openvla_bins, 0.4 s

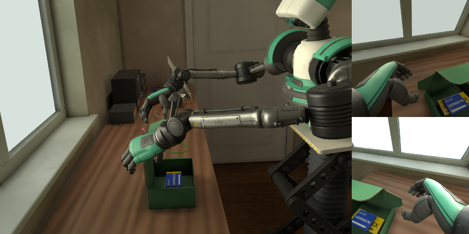R -82 9 1354, 0 95 -30, -100 1 3, 52, tips 15 13 124, 21 80 125, 4 81 125, -12 81 121, -28 83 109. L -85 123 983, 1 62 79, 100 -2 0, 52, tips 15 -13 124, 21 -81 126, 4 -81 125, -12 -81 122, -27 -83 109. Base. Camera 1371, -5 -95 -30

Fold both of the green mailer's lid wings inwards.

127 143 112 128 128 127 111 128 132 128 128 124 128 128 124 128 128 124 128 128 125 128 126 132 148 128 130 127 112 128 124 128 128 132 128 128 132 128 128 132 128 128 132 128 128 128 128
